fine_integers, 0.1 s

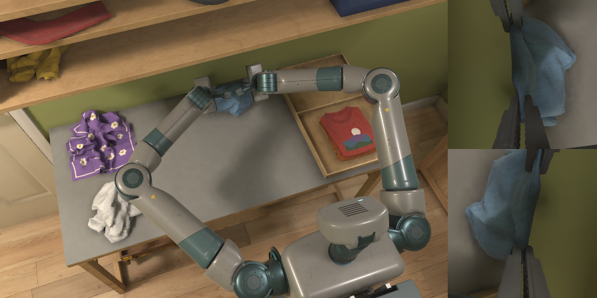R 796 0 992, 66 4 -75, 75 0 66, 4. L 800 133 988, 62 -35 -71, -75 0 -66, 7. Base. Camera -106 368 2191, 47 -14 -87, -30 -95 -1
79599,15,99160,18001,18272,7135,448,80008,13293,98808,-17723,20187,-10538,696,0,0,0

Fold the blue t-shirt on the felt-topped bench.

75242,188,96691,18683,19029,6213,392,75628,13521,96378,-18707,20832,-9736,0,1,-19,-1
